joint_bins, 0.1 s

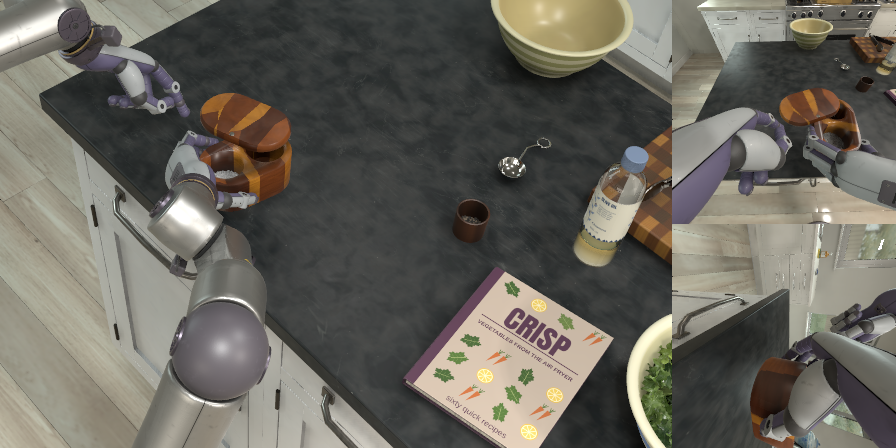R joints -20 24 116 -161 14 74, 576 -18 121, 77 -24 -59, 27 96 -4, 86, tips 17 3 137, 28 106 138, 5 105 138, -17 104 134. L joints -19 28 69 -4 63 30, 558 104 180, -29 -47 -84, -95 1 32, 0, tips 36 -86 104, 29 -124 133, 5 -28 83, -11 -24 77. Camera -230 -565 1240, 57 26 -78, 49 -87 7

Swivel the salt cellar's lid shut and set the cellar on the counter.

128 128 128 128 128 128 172 128 128 128 128 128 128 128 128 128 128 128 128 127 134 118 127 133 131 0 128 128 128 128 128 128 128 128 128 128 128 128
